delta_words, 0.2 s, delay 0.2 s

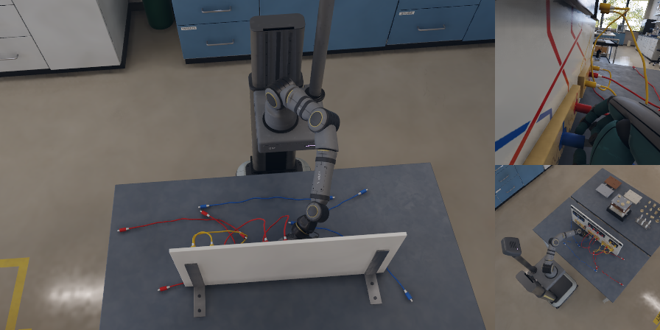R 71 1507 564, -4 77 -63, -100 0 6, 6, tips 5 27 88, 15 54 92, 6 38 53. Base. Camera 1574, -3 84 54, 100 3 0

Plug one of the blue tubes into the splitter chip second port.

R up 4 away 4 tipaway 0 open 10t508492502i499505499m500499509 B500500500
